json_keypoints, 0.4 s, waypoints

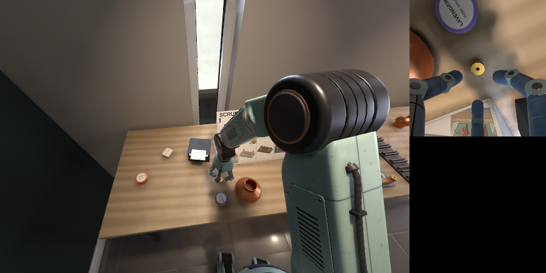R 391 187 72, -1 -1 -100, 66 75 -1, 48, tips 0 -32 146, 28 16 146, -28 16 147. Base. Head 8 50. Camera 49 221 746, 64 9 -77, 14 -99 0
{"arm": {"points": [391.6, 188.6, 191.7, 368.4, 161.8, 72.1, 413.3, 213.1, 71.3], "thumb": [0.0, -32.3, 146.4], "index": [27.6, 15.9, 146.4], "middle": [-27.9, 15.9, 146.6]}, "base": [0.0, 0.0, 0.000], "head": [0.141, 0.871]}

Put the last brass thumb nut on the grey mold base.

{"arm": {"points": [386.7, 187.1, 131.2, 365.7, 159.9, 11.3, 407.6, 213.2, 11.0], "thumb": [0.0, -31.9, 146.3], "index": [27.3, 15.9, 146.4], "middle": [-27.6, 15.7, 146.5]}, "base": [0.0, 0.1, 0.000]}
